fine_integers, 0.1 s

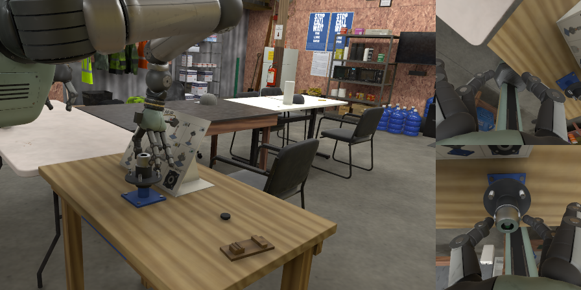R 449 -79 134, -20 5 -98, -23 -97 0, 51, tips 0 -35 144, 23 97 134, 0 33 146, -23 94 136. L 453 321 235, -1 0 -100, 41 -91 0, 47, tips 0 33 145, 23 -102 129, 0 -32 147, -23 -102 129. Base. Camera -287 -749 459, 84 48 -27, 51 -86 6
44921,-7876,13445,-30822,3575,3130,5087,0,-3547,14431,2303,9745,13375,0,3309,14632,-2303,9384,13574,45311,32051,23479,-30684,-6617,176,4741,0,3320,14475,2303,-10222,12893,0,-3191,14692,-2303,-10223,12892,0,0,0

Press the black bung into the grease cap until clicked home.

44942,-7906,15074,-30821,3573,3138,4985,0,-3452,14440,2303,10245,12975,0,3369,14634,-2303,10048,13106,45304,32059,23464,-30683,-6616,179,4802,0,3365,14477,2303,-10228,12885,0,-3230,14687,-2303,-10229,12884,14,15,4
